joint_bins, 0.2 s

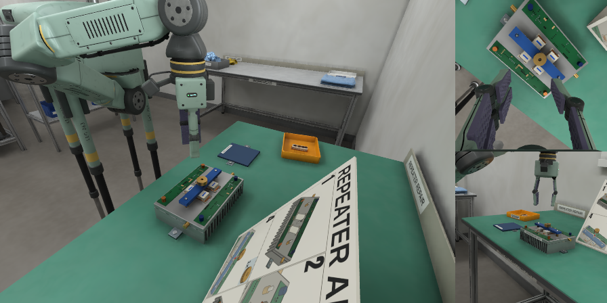R joints 63 119 -76 91 -60 101 160, 701 -87 178, 0 0 -100, 82 -57 0, 53. Torso joints 582. Base. Camera 1020 -356 410, -54 66 -52, 76 64 3

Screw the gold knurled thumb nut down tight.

140 127 145 138 132 136 111 149 127 128 128 128
